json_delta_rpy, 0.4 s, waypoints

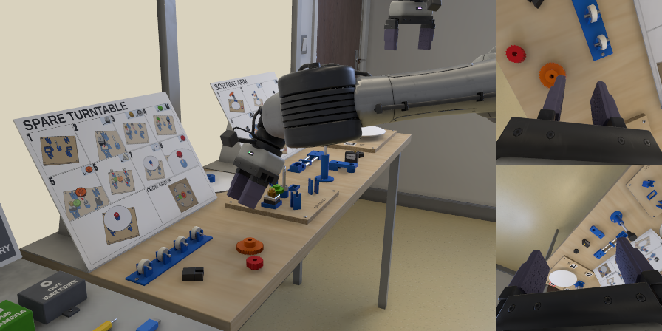R 532 101 1175, 0 0 -100, 0 100 0, 94. L 372 609 891, -8 50 -86, 99 16 0, 38. Base. Camera -443 905 1217, 90 -34 -29, -36 -93 -1

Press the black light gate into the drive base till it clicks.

{"right": {"position": {"x": 0.1, "y": -0.1, "z": 0.1}}, "left": {"position": {"x": -78.2, "y": 81.6, "z": 2.0}, "rotation": {"roll": 17.8, "pitch": 2.6, "yaw": -17.7}}}
